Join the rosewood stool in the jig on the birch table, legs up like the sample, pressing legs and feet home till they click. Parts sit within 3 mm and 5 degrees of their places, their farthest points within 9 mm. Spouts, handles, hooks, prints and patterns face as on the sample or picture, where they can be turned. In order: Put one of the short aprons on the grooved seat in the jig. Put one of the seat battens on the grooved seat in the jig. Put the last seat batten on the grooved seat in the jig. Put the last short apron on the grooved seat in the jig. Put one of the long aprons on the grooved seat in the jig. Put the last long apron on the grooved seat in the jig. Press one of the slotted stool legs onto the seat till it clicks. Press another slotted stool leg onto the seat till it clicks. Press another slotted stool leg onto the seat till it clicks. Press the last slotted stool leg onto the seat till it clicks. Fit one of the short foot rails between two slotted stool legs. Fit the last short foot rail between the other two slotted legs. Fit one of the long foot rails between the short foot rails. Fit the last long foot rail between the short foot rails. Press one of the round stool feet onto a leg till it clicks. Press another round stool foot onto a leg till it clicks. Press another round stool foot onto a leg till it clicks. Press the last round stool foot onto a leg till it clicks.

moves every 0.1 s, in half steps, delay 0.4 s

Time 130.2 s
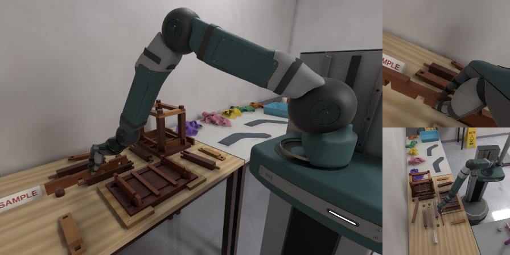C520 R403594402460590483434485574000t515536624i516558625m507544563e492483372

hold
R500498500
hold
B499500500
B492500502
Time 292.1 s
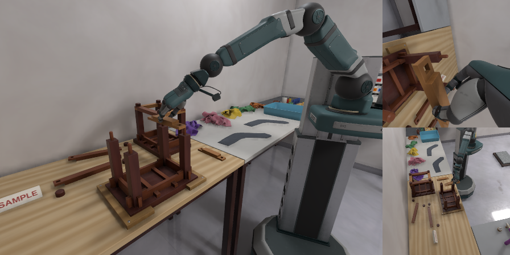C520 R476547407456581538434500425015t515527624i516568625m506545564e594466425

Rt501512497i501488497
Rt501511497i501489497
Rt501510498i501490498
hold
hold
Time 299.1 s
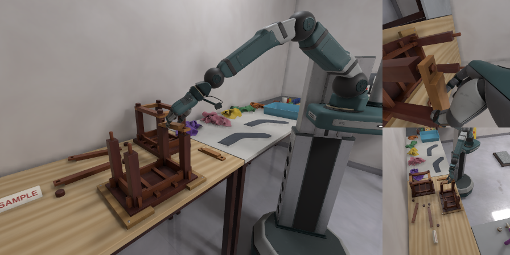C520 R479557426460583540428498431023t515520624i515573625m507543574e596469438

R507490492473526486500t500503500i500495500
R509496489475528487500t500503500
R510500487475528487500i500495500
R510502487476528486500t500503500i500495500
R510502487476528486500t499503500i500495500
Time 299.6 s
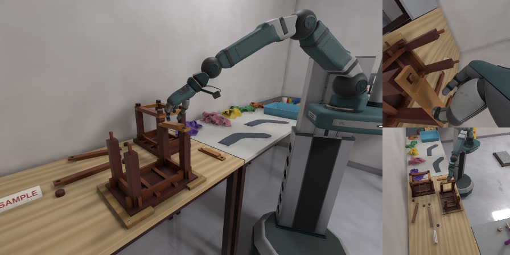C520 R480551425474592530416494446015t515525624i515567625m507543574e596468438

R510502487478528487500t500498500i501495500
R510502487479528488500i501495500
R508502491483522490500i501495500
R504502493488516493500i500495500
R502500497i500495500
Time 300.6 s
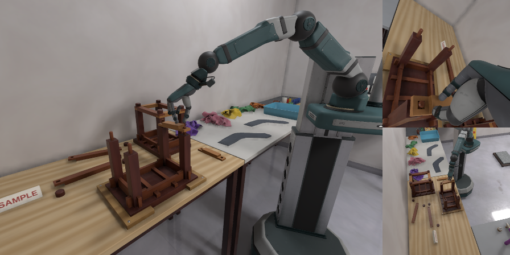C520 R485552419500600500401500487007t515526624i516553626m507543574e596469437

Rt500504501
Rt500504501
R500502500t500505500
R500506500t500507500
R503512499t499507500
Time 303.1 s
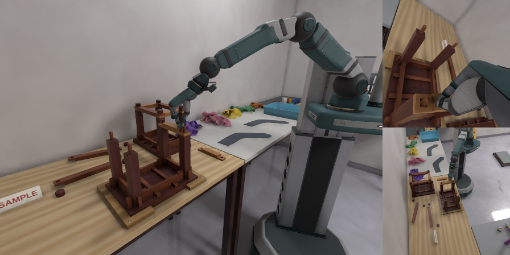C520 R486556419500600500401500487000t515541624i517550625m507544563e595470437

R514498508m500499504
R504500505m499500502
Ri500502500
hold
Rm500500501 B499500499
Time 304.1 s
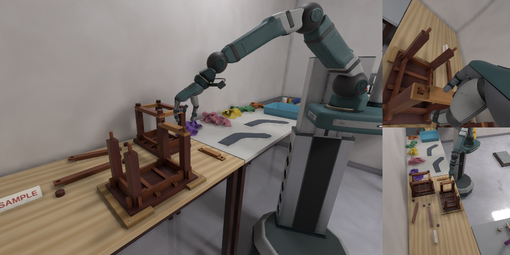C520 R491551423494599508403496476027t515518625i515576626m506543574e601463439

B485500479
R500502493
R498502492
R499502497
hold
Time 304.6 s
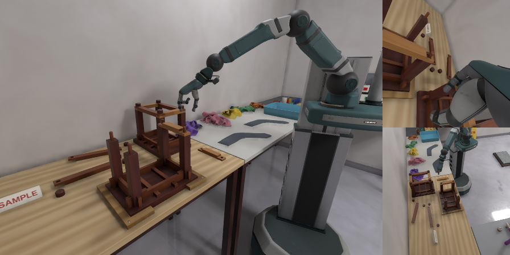C520 R493551462495600509401496490027t515518625i515576626m506543574e604463461

hold
hold
hold
hold
R506508501502498501500
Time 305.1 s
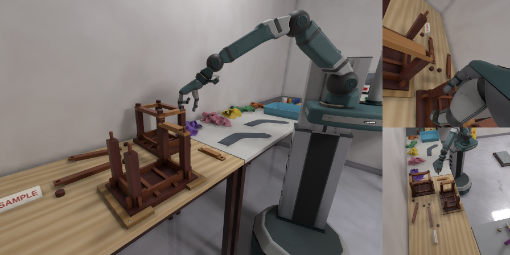C520 R493551462495600509401496490027t515518625i515576626m506543574e604463462

R512520503503496502500
R525536506510490503500
R536550510515484507500
R544564512520480510500
R547572512523476509500
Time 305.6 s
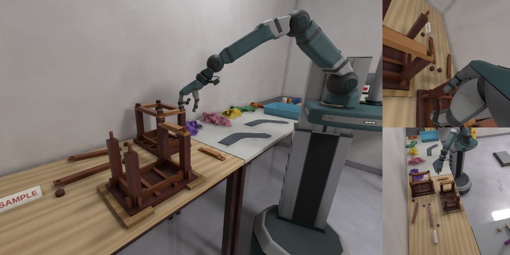C520 R494552462495599510401496489027t515518625i515576626m506543574e604463462

R547572512525476508500
R547570512525476508500
R547568512526476511500
R547568512527476509500
R547570512527476509500
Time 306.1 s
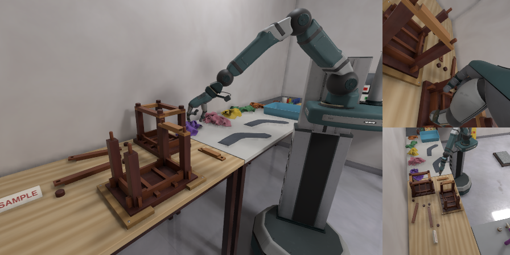C520 R503567465486596523404492472027t515518625i515576626m506543574e605461463

R547572512527478509500
R546574513527478509500
R546578513527480509500
R542578511524482507500
R534570509517486506500
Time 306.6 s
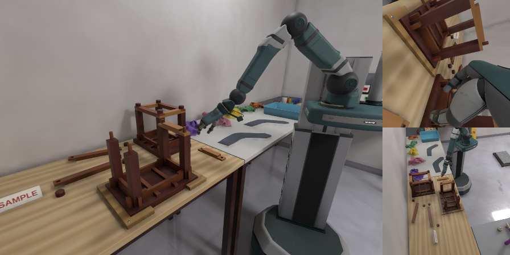C520 R515585468470587540414494450027t515518625i515576626m506543574e602465463

R520552505510492503500
R508534502503498502500
hold
R500504500
R500500500
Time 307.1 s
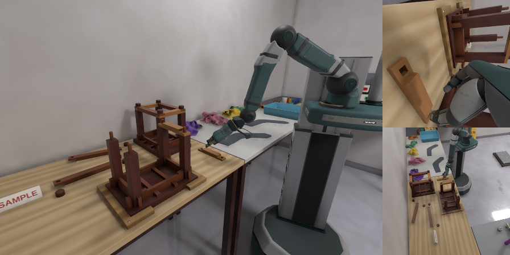C520 R525603471458575551422500437027t515518625i515576626m506543574e594476464

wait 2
R500506500
R500512500
R500524500501500498500
R500532500
R498528499
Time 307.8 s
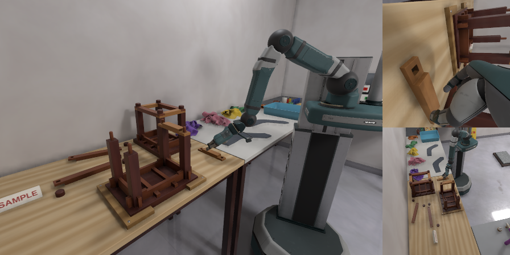C520 R525606472457574552423500437027t515518625i515576626m506543574e592480464

R501518498
R501508498
hold
R500500500500500500500
R500500500t500506500i500494500
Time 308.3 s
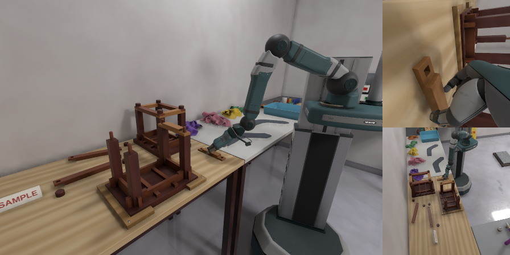C520 R525612472458574552423500437027t515518625i515576626m506543574e589484464

hold
Rt500506500i500494500
Rt500501500i500498500
Rt500505499i500494499m500500499
Rt501510498i501490498m500500497
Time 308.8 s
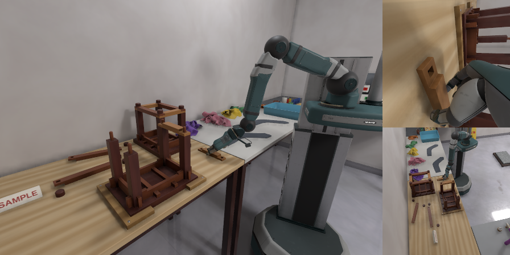C520 R525613472458574552423500437023t515521625i515574626m506543574e589485464

Rt501514496i502486496
Ri502487497m500500497
Rt501513497m500500497
Rm500500497
Rm500500497
R500498500i501487497m500500497
R500492500
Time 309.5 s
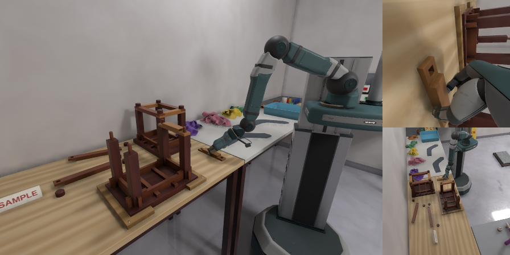C520 R525613472458574552423500437015t515526624i516568625m506543571e589485464

R498480499m500500497
R494460494500498500500
R487444487
R476432478500496500500m500501498
R466426470500494500500
R459426464500492500500
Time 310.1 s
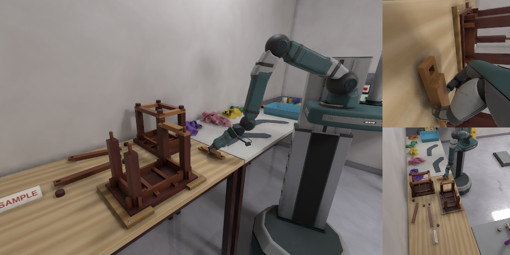C520 R525610472458574552423500437015t516526624i515568625m506543566e589484464

R455428459500492500500
R453430458500492500500
R453430458499494502500
R456430457497494501500
R453430458500494500500
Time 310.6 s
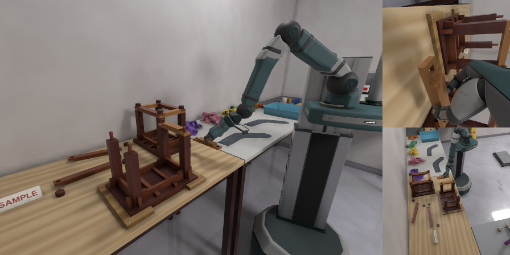C520 R517593464455574550426500433015t516526624i515568625m506544563e596472461

R453432458500492500500
R453432458500494500500
R454432456500494500500
R454430456500494500500
R454432456499494502500t500512497m500501499
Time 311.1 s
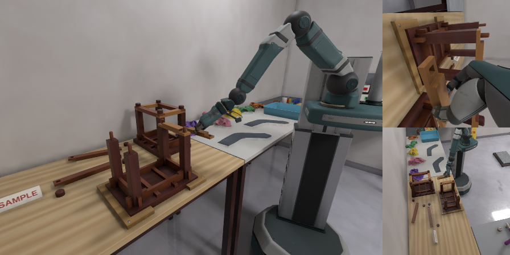C520 R504575454452575546430500428015t516526624i515568625m506544563e602465457

R454432456499494502500
R460438462500494500500
R466448468500496500500
R477464477
R484478484499498502500
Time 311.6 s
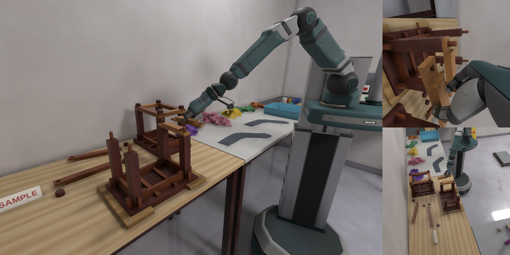C520 R492557443450575543434500425015t515526624i515568625m506545563e605462453

R492488493
hold
hold
hold
B502500500
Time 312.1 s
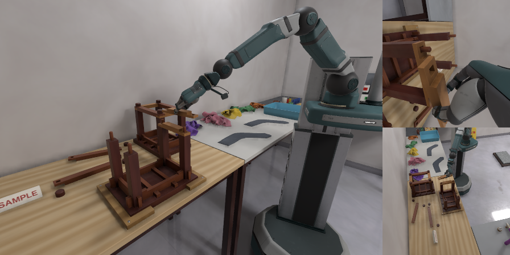C520 R485547436448575542436499423016t515526624i515568625m506545562e605463451

B510500499
B520500498
R498502496501500498500 B532500498
B542500500
B551500499
B557500497
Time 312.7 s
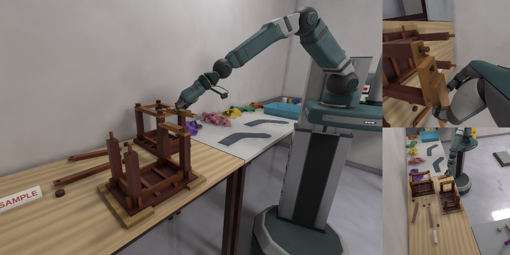C520 R485546437448575542436499423016t515526624i515568625m506545562e604463450

B563500495
B568500494
B571500493
B571500492
B569500492
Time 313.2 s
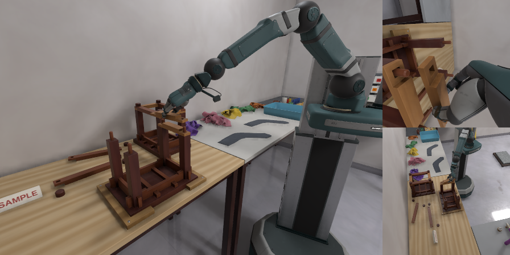C520 R474547419449575543435500424016t515526624i515568625m506545562e594463431

B567500492
B562500493
B556500493
B548500494
B539500495
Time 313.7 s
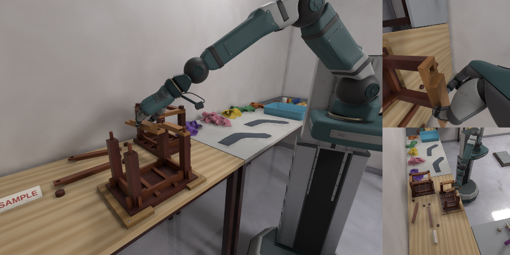C520 R457547392451575544433500426016t515526624i515568625m506545562e577463401

B528500496
B517500498
hold
hold
hold
